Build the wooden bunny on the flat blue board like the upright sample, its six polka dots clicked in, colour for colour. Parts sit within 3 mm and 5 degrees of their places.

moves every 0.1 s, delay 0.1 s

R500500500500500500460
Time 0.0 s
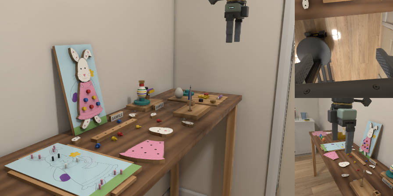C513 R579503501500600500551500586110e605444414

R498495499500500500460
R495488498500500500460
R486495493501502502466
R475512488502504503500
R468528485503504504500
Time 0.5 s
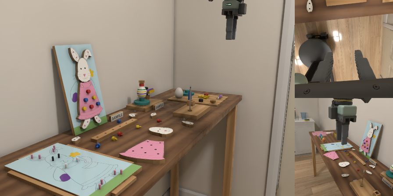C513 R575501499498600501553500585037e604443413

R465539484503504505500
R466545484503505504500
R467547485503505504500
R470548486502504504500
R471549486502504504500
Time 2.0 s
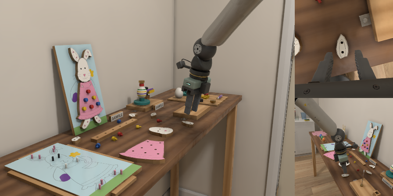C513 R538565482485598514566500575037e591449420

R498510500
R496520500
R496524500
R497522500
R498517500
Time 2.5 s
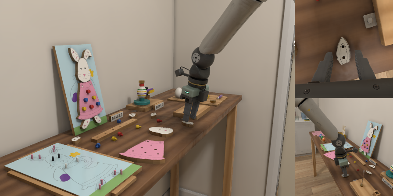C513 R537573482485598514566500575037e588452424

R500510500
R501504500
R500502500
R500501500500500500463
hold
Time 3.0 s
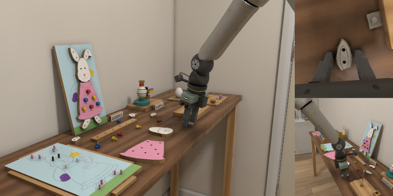C513 R537577482485598514566500575037e587454427

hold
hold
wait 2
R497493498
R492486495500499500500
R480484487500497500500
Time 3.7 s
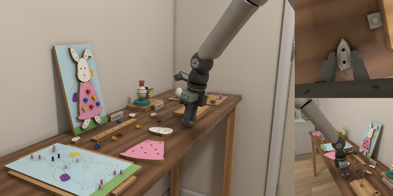C513 R536575482485598514566500575025e587454426

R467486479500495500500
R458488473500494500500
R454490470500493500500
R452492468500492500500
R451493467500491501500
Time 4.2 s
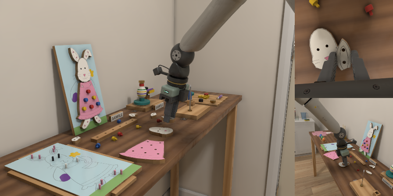C513 R515568468483598512558500582025e579451419

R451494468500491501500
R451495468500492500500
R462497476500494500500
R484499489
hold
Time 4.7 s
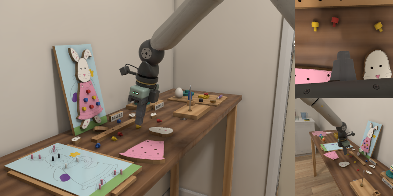C513 R491565453482598510546500589000e567454414

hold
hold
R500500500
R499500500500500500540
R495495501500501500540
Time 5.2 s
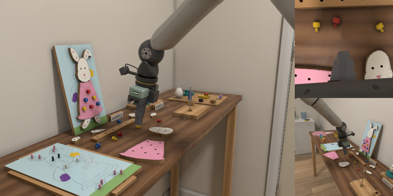C513 R491565453481598510546500589000e567454414

R488489503501502501540
R472490508502506504527
R455495513503511506500
R445501515504513507500
R443506515506513507500
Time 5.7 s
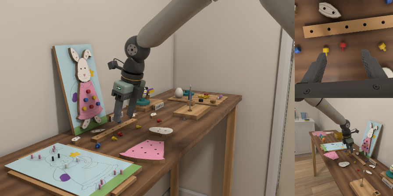C513 R476562457477596515556500583061e560457413

R454510513505510506500
R470513508503507504500
R486509505502504503500
hold
R500500500
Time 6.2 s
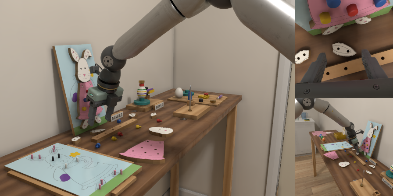C513 R458567462472593525567500574061e545468412

hold
R500501500
R499506502
R497514503
R496519503
R497518502
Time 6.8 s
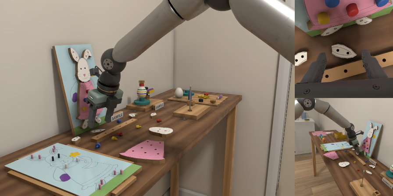C513 R457570463472593525567500574061e544470413

R499514501
R500509501
R500505500
hold
R500500500
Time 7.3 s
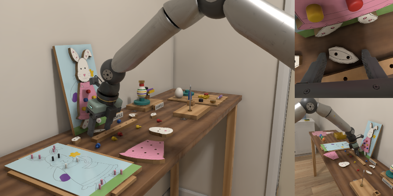C513 R457577464472593525567500574061e541474414

R500500500500500499460
R500500500500500499460
R500500500500500500490
R500500500500500500490
R500500500500500500490
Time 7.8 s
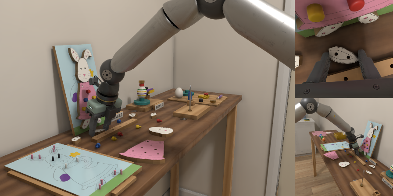C513 R457577464473593525567500574048e541474414

R500500500500500500490
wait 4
R501492499500499500500
R503483495500496500500
R509480485500484500500
R515482475500472500500
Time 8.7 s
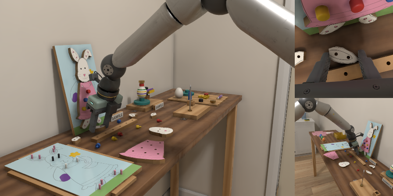C513 R458572462471593524562500578048e543472413

R519487470500465500500
R520492467499461500500
R520498466499459500500e537498531
R520502466499459500500e532505532
R519507467499460500500e525511530
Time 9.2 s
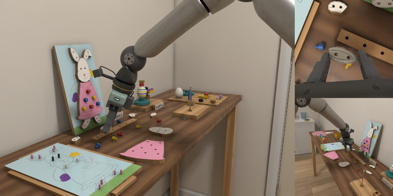C513 R468567444463593499497499600048e562463424

R518511470500463500500e518515527
R514516477500472500500e510516521
R508517486499483500500
R503515493499492500500
R502512498
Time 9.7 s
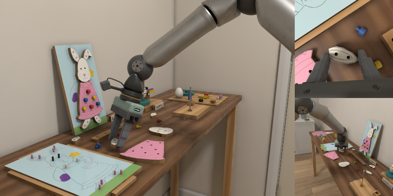C513 R475574432468593480447500585048e570470436

R501508500
hold
hold
R500501500500500500512
hold
hold
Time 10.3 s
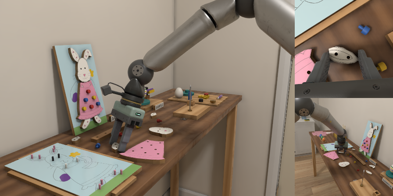C513 R476577431468593480446500584057e569472437

hold
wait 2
R499492500500502500500
R499485500501507499500
R500487499501521498500
R500492498501535497477
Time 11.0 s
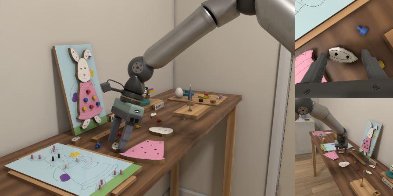C513 R476574432468593482450500587060e570469435

R500493498501541496500
R500493498500542496500
R500494499500542496500
R501495498499542496500
R500495498499543496500
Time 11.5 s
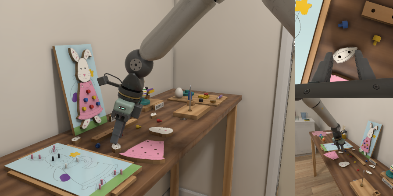C513 R476570431470595507523500597037e560455410

R500495499498543496500
R500496498497542497500
R501497499497541497500
R500499498498536498500e487506487
R500500498498528499500
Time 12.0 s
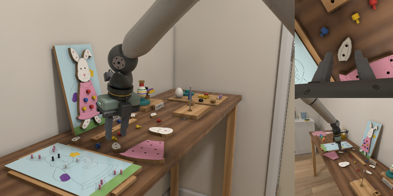C513 R476567430489597520587500550037e549455392

R501500500499516500500
hold
hold
hold
R499509502
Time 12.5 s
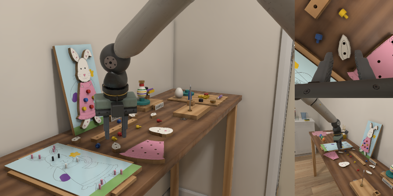C513 R476567429495598520597500525037e547456390

R499517503
R500519503
R501517502
R500513501
R500508500
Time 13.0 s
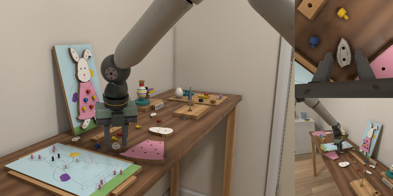C513 R476575430495598520597500525037e543459391

R500504500
hold
hold
R500500499500500500463
hold
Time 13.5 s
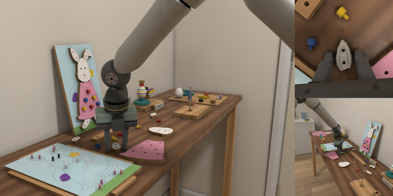C513 R476577431495598520597500525037e542461391

R500500500
hold
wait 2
R497491499500499500500
R492482497500496500500
R478479491500486500500
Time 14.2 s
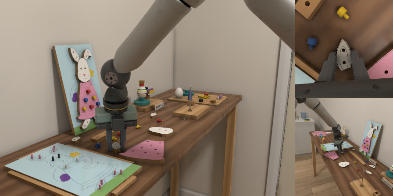C513 R475576430494598520597500526025e542460391

R463480486500475500500
R452483481500466499500
R446487478500461500500
R443492477500459501500
R443496477500459501500
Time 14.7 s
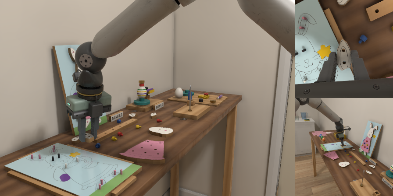C513 R454566422486598515572499570025e539464394

R446502479500461500500
R451508482500465501500
R466512487500476501500
R482513492500486501500
R493508497
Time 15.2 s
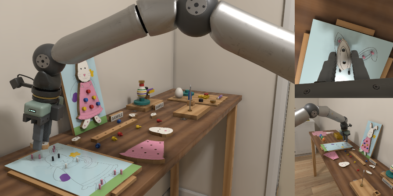C513 R427568412480598503513500599025e526486399

R498503500
R500501500500500500500
hold
hold
R500501501
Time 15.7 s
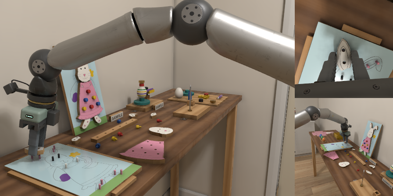C513 R425570411479598502508500600025e524489399

R499503501
R500504501
R500503500
R500503500
R500505500
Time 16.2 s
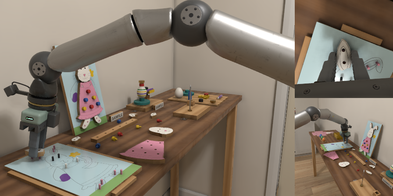C513 R425571411479598502508500600025e524489400

R500507500
R500507500
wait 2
R500501500
hold
R500501500500500500510
R500501500500500500507
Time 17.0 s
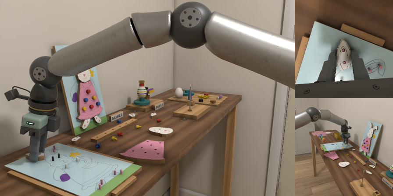C513 R425574411479598502508500600025e523491400

hold
hold
hold
hold
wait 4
R500493500
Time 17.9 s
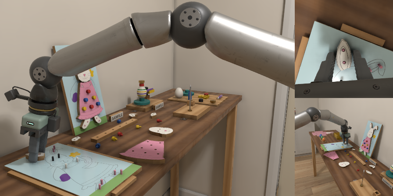C513 R425574411479598502508500600032e523491400

R501486502499501500500
R506485511500503500500
R513489522500506500500
R520491532500510500500
R525492542500513500500
